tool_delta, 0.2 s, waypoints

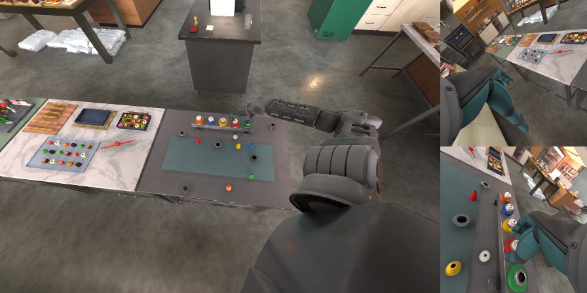R 101 711 545, 1 100 0, -81 1 59, 41, tips 15 19 125, 24 74 126, 6 75 126, -10 40 66. L -487 382 -119, 0 100 0, 86 0 -50, 96, tips 15 12 123, 21 -106 124, 4 -106 125, -13 -107 122. Base. Head -60 62. Camera 819, 0 88 47, 100 0 0

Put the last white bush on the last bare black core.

R506495512500500467501t500500500i500500500m500500500r500500500 L500500500 B500500500 E500500
